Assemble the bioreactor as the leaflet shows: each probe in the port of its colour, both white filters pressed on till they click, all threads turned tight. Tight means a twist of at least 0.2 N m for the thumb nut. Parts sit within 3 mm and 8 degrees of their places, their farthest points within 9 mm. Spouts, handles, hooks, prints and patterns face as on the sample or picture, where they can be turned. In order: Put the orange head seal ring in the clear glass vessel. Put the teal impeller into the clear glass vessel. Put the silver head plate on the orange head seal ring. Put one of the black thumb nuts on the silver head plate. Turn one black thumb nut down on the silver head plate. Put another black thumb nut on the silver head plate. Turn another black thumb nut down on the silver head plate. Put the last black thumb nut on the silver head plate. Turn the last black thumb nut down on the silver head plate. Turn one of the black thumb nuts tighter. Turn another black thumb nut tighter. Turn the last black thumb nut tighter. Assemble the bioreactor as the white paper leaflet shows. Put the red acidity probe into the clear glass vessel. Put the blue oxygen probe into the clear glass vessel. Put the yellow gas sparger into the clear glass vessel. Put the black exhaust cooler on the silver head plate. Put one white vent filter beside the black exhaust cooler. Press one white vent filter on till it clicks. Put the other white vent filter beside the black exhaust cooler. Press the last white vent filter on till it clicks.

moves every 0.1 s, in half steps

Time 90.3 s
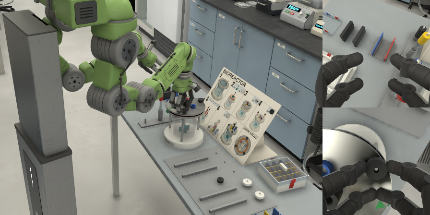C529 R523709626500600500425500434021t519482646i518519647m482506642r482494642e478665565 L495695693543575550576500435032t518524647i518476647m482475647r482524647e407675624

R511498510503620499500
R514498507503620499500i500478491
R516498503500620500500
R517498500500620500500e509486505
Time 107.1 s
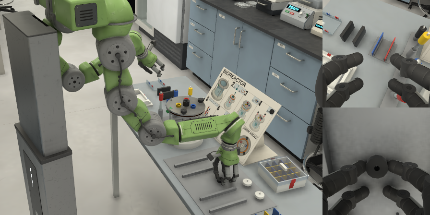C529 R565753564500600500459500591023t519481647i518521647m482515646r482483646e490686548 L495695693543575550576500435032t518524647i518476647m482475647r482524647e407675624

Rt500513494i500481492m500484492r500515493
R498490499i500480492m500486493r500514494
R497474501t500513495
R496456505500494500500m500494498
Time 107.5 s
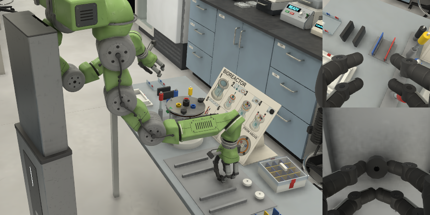C529 R565749564500600500459500591021t519482646i518519646m482505641r482493642e489686548 L495695693543575550576500435032t518524647i518476647m482475647r482524647e407675624

R491442514500484500500
R483434530500468500500
R477432549500446500500
R469434565500428500500
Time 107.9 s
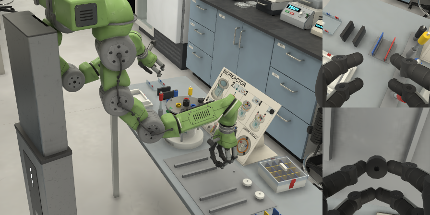C529 R562736572501600500434501575021t519482646i518519646m482505642r482493642e488684549 L495695693543575550576500435032t518524647i518476647m482475647r482524647e407675624

R464432574499418502500
R463430578501414503500
R462432580501412503500
R464432581499412502500
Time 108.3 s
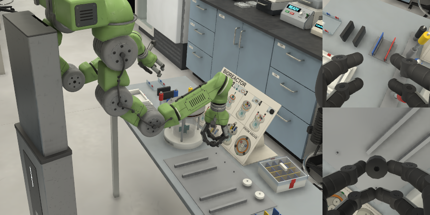C529 R554722589501600500402500522021t519482646i518519646m482505642r482493642e487681554 L495695693543575550576500435032t518524647i518476647m482475647r482524647e407675624

R464430581499412502500
R463432578501414503500e503454533 Le502502501
R460434579502414501500
R453442581500412500500
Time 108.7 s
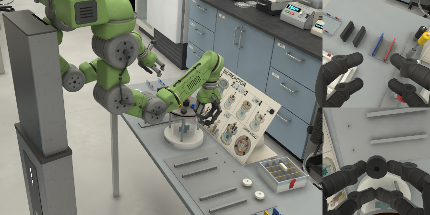C529 R546708606500600500409500459021t519482646i518519646m482505642r482493642e488673561 L495695693543575550576500435032t518524647i518476647m482475647r482524647e407675624

R446454583500410500500
R437466584501410503500
R431482582501412503500
R428490581502414501500
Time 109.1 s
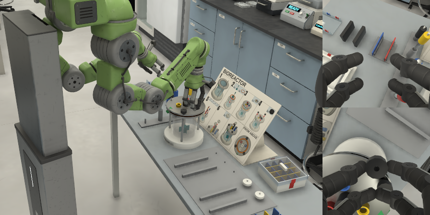C529 R533702623500600500453500412021t519482646i518519646m482505642r482493642e486667568 L495695693543575550576500435032t518524647i518476647m482475647r482524647e407675624

R426494580502414501500
R426496580500416500500
R426496580500416500500
R432496574502422501500
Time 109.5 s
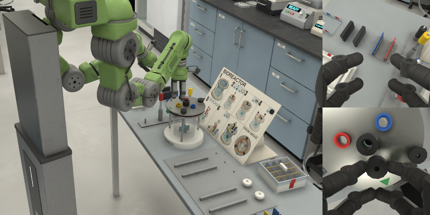C529 R517701641500600499513499401021t519482646i518519646m482505642r482493642e482666577 L495695693543575550576500435032t518524647i518476647m482475647r482524647e407675624

R441498562501432503500
R457504544501450503500
R474516525502472501500
R489518509502488501500
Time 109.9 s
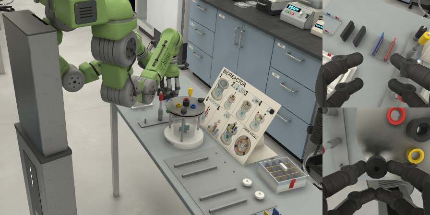C529 R509704650500600499543499410021t519482646i518519646m482505642r482493642e480667584 L495695693543576550576500435032t518524647i518476647m482475647r482524647e407675624

R496510499502496501500
hold
hold
hold
hold
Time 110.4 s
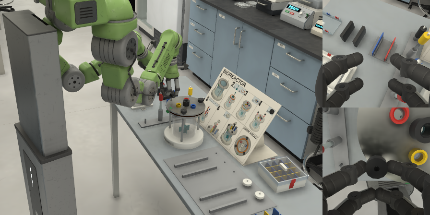C529 R509704650499600500544500410021t519482646i518519646m482505642r482493642e480668584 L495695693543575550576500435032t518524647i518476647m482475647r482524647e407675624

hold
hold
R501498496
hold
hold
Re494466487
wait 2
